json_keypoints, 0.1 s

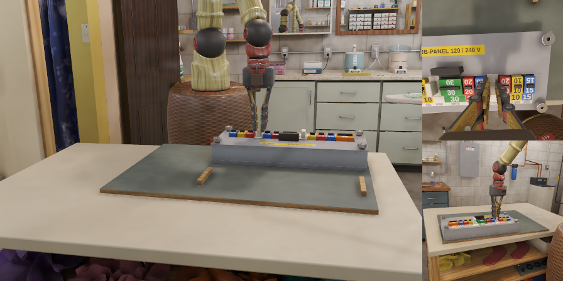R 544 85 111, 0 1 -100, -38 -92 -1, 11. Camera 1852 -234 410, -96 12 -25, 13 99 -3
{"arm": {"points": [544.3, 83.3, 231.1, 550.3, 99.1, 111.3, 538.5, 70.6, 110.9]}}

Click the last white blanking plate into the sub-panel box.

{"arm": {"points": [544.6, 82.6, 234.3, 553.2, 105.5, 114.6, 535.6, 63.1, 114.0]}}
